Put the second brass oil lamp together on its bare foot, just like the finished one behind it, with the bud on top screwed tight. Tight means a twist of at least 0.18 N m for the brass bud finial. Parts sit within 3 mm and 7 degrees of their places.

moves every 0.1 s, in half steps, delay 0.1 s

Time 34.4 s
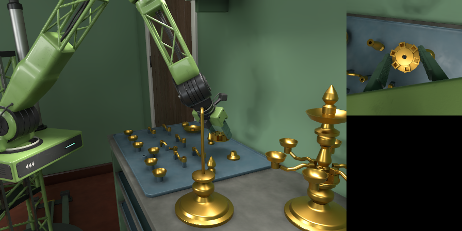C515 R540584487544579543570500429063e454435472

R480438410500530500500
R478438413500530500500
R478438413500530500500
R478438413500530500500
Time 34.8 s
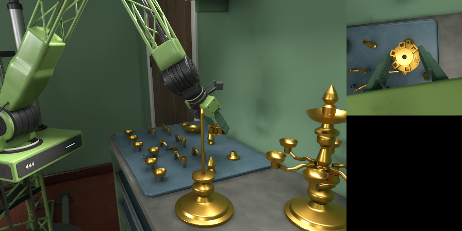C515 R535570468552578533553501415063e440425466

R478438413498530500500
R478436413500530500500
R478436411500530500500
R478438411500530500500
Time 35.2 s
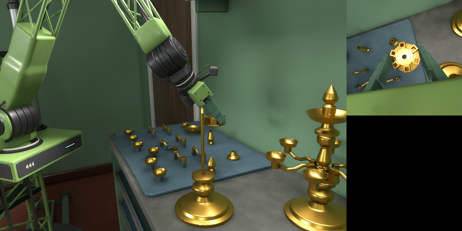C515 R530557448558579521532501405063e426417463

R478438413500530500500
R476438411498530500500
R476438411498530500500
R477438413500530498500
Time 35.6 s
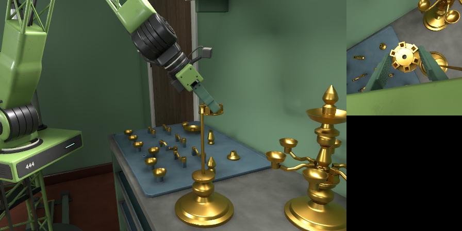C515 R525543429561579507510501401063e414411461

R477446417500526500500
R479458423500522500500
R483480430500516500500
R483498440
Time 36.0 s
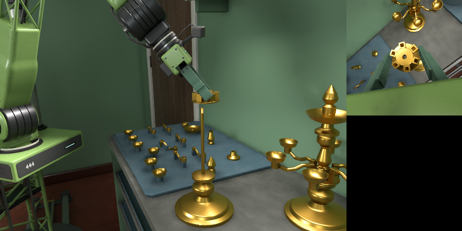C515 R520532410562579495490501400063e405408459

R488506458498502500500
R492506475
R498502490
R499500496
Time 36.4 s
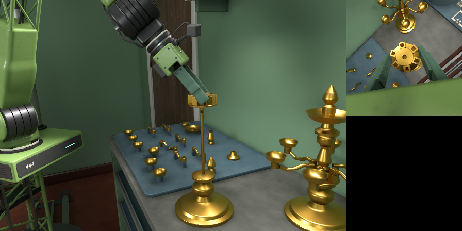C515 R517532401561579492487501401063e405409455

hold
hold
R500504500
R500512500500500498500
R500516500
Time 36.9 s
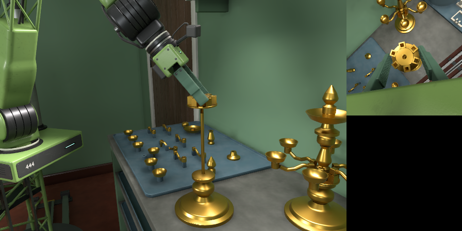C515 R517533400561579492487500401063e405409455

R500514500
hold
hold
hold
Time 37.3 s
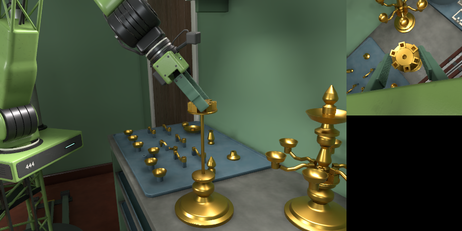C515 R517536400562578492487500401063e406410454

hold
R500510500
R500524500
R500546500
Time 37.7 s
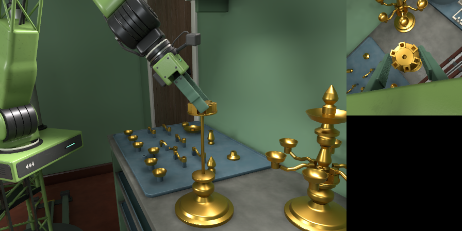C515 R517537400562578492487500401063e407410453

R500576500
R504598499
R498580500
R500578500
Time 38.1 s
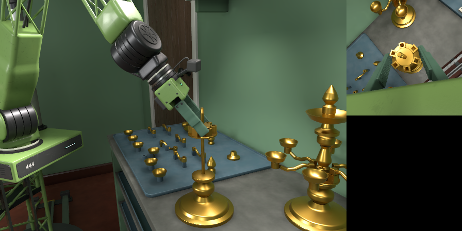C515 R517552400562578492487500401063e414415449

R500578500
R500566500
R500558500
R500546500
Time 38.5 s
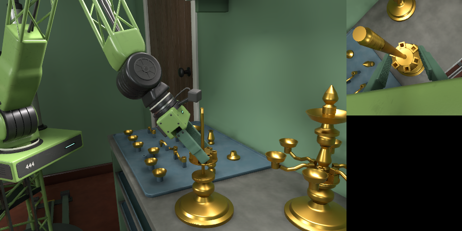C515 R517569400562578492487500401063e423422442

R500534500
R500522500
R500514500
hold
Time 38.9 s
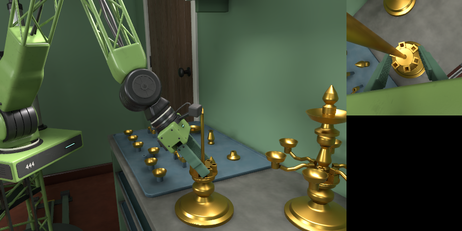C515 R517576400562578492487500401063e428427439

R500500500
hold
hold
R500500500500500500516
hold
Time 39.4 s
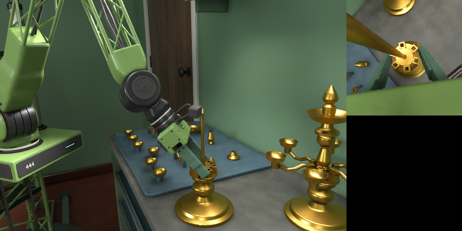C515 R517576400562578492487500401063e429427438

hold
hold
R498498500
R492490502
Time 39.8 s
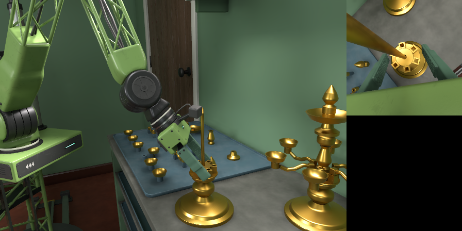C515 R517576400562578492487500401079e429427438

R482480502
R464468505
R451462510502500500463
R458468523500494500500
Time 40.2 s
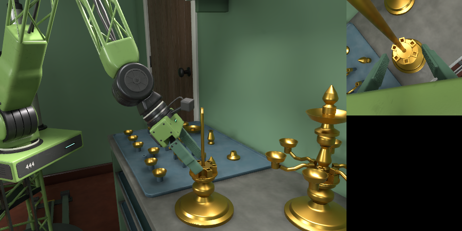C515 R512571401562578492487500401079e424424440

R475484539500488500500
R502500565500482502500
R517508586500474502500
R529514602500470500500
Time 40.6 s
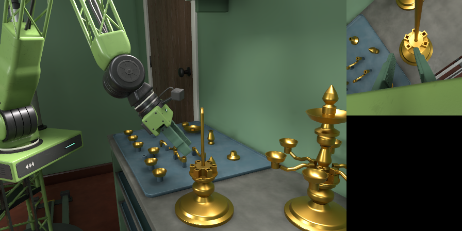C515 R508568412562578499498500400042e419419445

R528516606500468500500
R529516610500466500500
R529516608502466500500
R529514608502466500500
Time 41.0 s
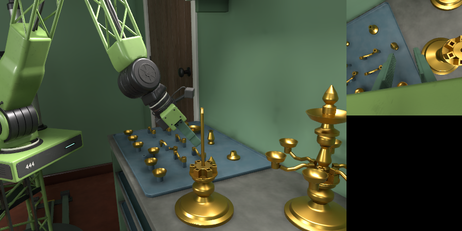C515 R515571435561578513522500402042e426420452

R529516608500466500500
R527516609500468500500
R527514609502468500500
R526514607500466500500
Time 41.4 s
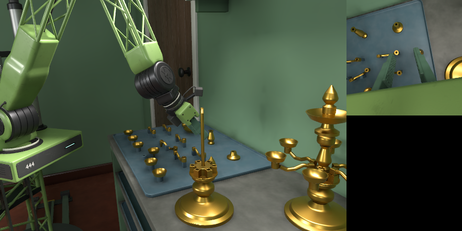C515 R521574459555578528545500411042e434423460

R528514606500466500500
R526514607502468500500
R526516607500468500500
R526516607500466500500
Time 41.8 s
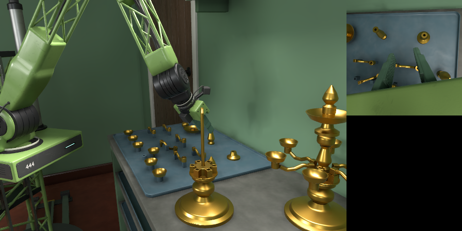C515 R527578483547579541566500425042e442426470

R524514605500466500500
R524514599502468500500
R523514595502472500500
R519514578500476500500
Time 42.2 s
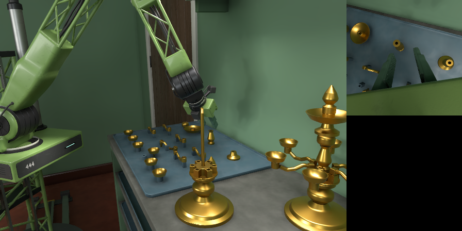C515 R533581505535579551582500443042e451431481

R512514559500482500500
R508518533500490500500
R504518516502494500500
R501510504502498500500
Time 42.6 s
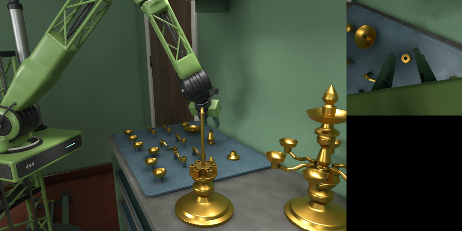C515 R535585516529579554588500453042e456435487

hold
hold
hold
R500510500
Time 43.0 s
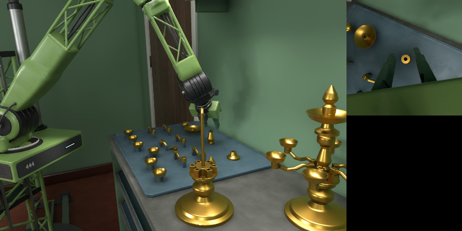C515 R535585517529579555588500453042e458437487

R498520500
R500534500
R500540500
R500544500
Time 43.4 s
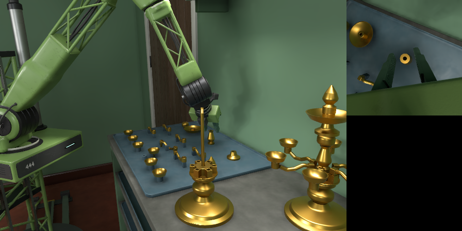C515 R535591517529579555589500453042e460439487

R500540500
R500530500
R500524500
R500516500
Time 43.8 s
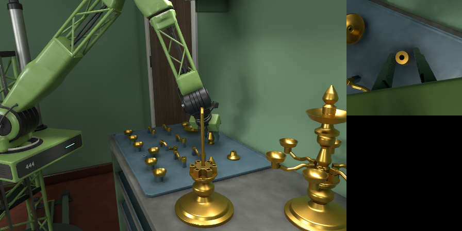C515 R535599517529578555588500453042e466445487

R500510500
hold
hold
R500500500500500500474
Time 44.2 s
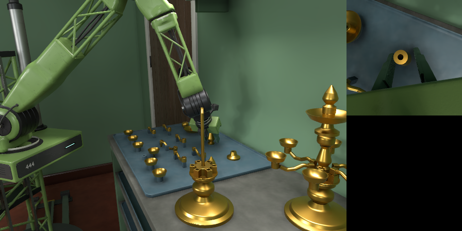C515 R535601517529578555588500453042e467446486

hold
hold
hold
hold
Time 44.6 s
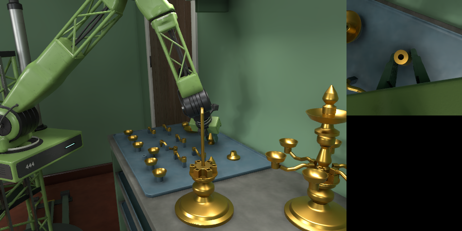C515 R535601517529578555588500453030e467446486

hold
R500486500
R499472496
R496450484500504500500
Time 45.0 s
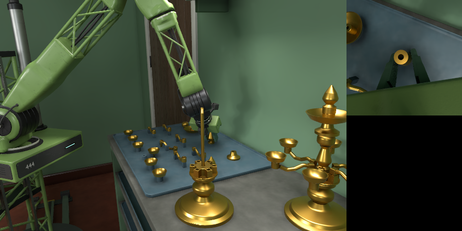C515 R535599517529579555588500453030e467446487

R496436468500508500500
R492436442500512500500
R491444420500518500500
R488446410500522500500
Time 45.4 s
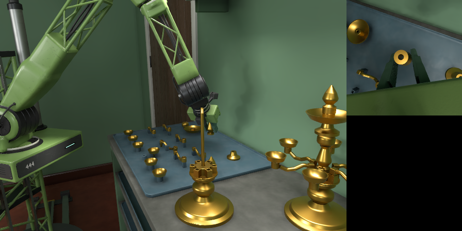C515 R534588510532579553586500448030e458437483

R488444408500522500500
R488446408500522500500
R487446406500522500500
R487446406500522500500
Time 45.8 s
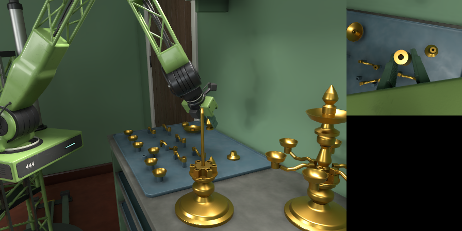C515 R531574487541578546575500433030e446428474

R487446406500522500500
R487446406500522500500
R487444406500522500500
R487446406498522500500
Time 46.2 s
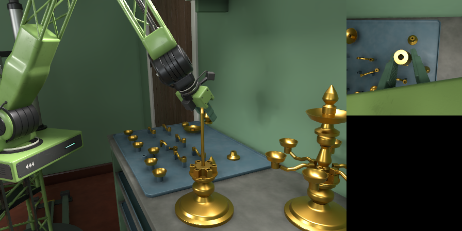C515 R528562466549578539562500422030e434421466

R487446406498522500500
R487444406500522500500
R487446406500522500500
R487446404500522500500
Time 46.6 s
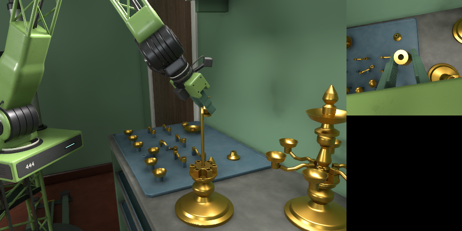C515 R525550445554578530549500413030e422416460

R487444404500524498500
R485446405500524498500
R487446406500522500500
R488450408498520500500
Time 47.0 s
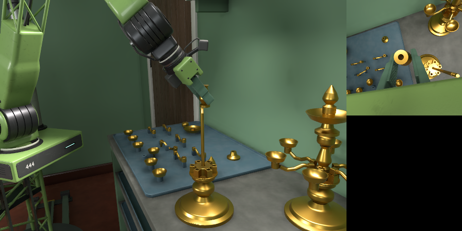C515 R522539424559578521533500405030e412412456

R487462413498518500500
R487482423500512500500
R490498434500506500500
R493506456
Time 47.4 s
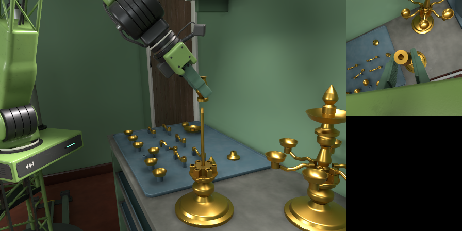C515 R519532406560578514522500403030e407411451

R496506474
R497502488
hold
hold
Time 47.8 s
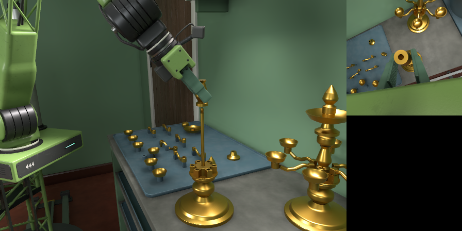C515 R518533401561578513522500402030e407412448

hold
R500506500
R500512502
R500516500
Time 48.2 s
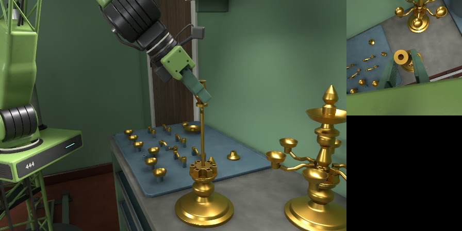C515 R518534401560579513522500402030e407412448

R500514500
hold
hold
R498500500
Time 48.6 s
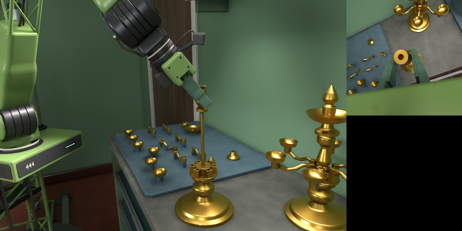C515 R518537401561578513522500402030e409413447

hold
R500502500
R500512500
R500528500
